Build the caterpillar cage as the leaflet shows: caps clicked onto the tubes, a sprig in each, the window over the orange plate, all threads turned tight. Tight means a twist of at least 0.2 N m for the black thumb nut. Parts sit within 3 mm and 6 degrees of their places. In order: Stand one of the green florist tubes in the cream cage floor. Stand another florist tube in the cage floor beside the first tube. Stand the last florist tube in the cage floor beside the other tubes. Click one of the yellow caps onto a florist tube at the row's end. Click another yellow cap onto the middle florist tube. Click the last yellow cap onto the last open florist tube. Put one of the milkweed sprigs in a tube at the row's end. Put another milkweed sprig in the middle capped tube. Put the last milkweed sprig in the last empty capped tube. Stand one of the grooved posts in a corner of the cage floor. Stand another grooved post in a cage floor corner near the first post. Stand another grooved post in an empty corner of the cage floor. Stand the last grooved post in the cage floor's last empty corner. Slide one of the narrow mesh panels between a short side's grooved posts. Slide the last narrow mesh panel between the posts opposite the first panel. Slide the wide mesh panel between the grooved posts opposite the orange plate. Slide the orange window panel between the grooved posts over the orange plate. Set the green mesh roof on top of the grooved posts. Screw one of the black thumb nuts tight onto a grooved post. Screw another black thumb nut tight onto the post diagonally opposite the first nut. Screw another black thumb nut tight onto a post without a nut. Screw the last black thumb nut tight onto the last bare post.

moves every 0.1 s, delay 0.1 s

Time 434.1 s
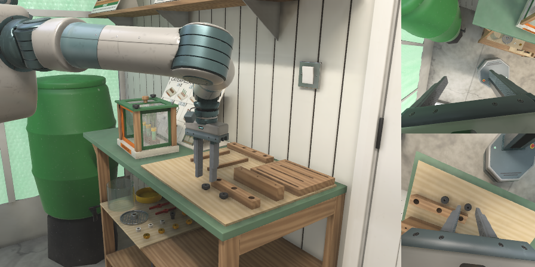C515 R504604499500600500425500566044e501507419 L306532623500600500586500449128e228493606

R499521499
R499515499
hold
hold
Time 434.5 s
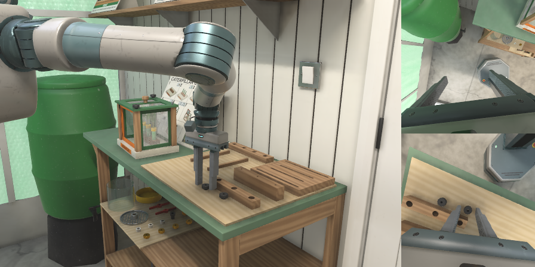C515 R504610498499600500425500566044e502507421 L307532623500600500586500449128e228493606

R499499499500500499460
R499499499500500500460
R500499499500500500470
R500499500
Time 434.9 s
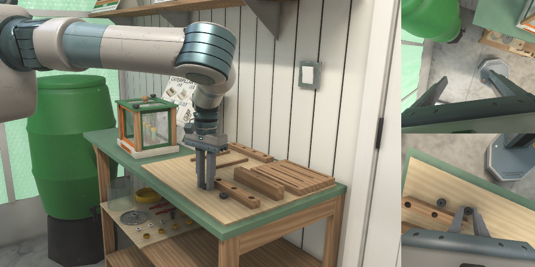C515 R503611498500600500425500566025e502508421 L306532622500600500586500449128e228493606

hold
hold
R498488501500498500500
R496477504500495500500
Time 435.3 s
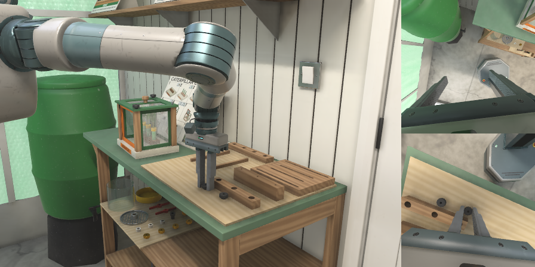C515 R504610498500600500425500566025e502507421 L306532623500600500586500449128e228493606

R489466514500486500500
R481461524500476500500
R473460537499465500500
R468461545499457500500
